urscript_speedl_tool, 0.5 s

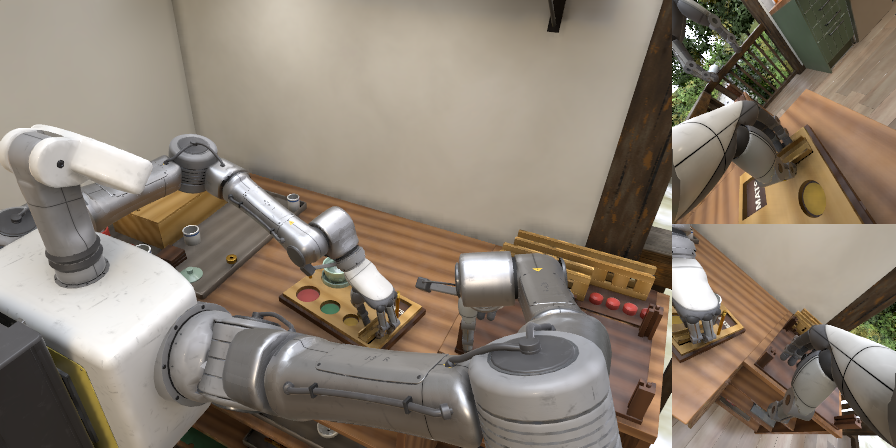R 229 690 667, 0 100 0, 41 0 91, 70, tips 12 8 134, 25 94 136, 6 94 135, -11 94 131. L 68 821 802, 9 100 5, -74 3 67, 25, tips 15 -29 134, 26 -71 135, 7 -71 135, -11 -46 60. Base. Camera 866, -1 57 82, 100 2 0

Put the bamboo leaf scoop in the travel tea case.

speedl(in_tool([0.000, 0.000, 0.000, 0.00, 0.00, 0.00]), a=5) # right
rq_move(83) # right
set_thumb([0.000, 0.000, 0.000]) # right
set_index([0.000, 0.000, 0.000]) # right
set_middle([0.000, 0.000, 0.000]) # right
set_ring([0.000, 0.000, 0.000]) # right
speedl(in_tool([0.000, 0.000, -0.012, 0.00, 0.00, 0.00]), a=5) # left
rq_move(162) # left
set_thumb([-0.003, 0.017, 0.001]) # left
set_index([0.000, -0.017, 0.000]) # left
set_middle([0.000, -0.016, 0.001]) # left
set_ring([0.000, 0.000, 0.005]) # left
set_base([0.000, 0.000, 0.000])
